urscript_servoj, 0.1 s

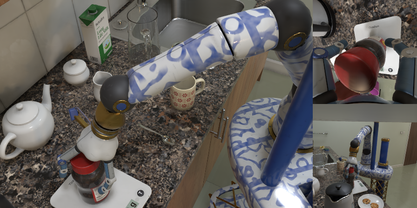R joints -105 31 -17 85 13 41 171, 31 612 122, -1 42 -91, 4 -91 -42, 95, tips 0 -52 146, 50 29 147, -49 29 147. Torso joints 531. Camera -405 550 796, 65 -17 -74, -27 -96 -2
servoj([-1.8263, 0.5372, -0.2952, 1.4906, 0.2312, 0.7074, 2.9829])
rq_move(84)
set_thumb([0.000, -0.052, 0.146])
set_index([0.050, 0.029, 0.147])
set_middle([-0.049, 0.029, 0.147])
set_torso([0.531])

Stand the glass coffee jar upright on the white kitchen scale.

servoj([-1.8298, 0.5189, -0.3024, 1.4641, 0.2225, 0.7508, 2.9909])
rq_move(32)
set_thumb([0.000, -0.068, 0.147])
set_index([0.063, 0.036, 0.147])
set_middle([-0.062, 0.036, 0.147])
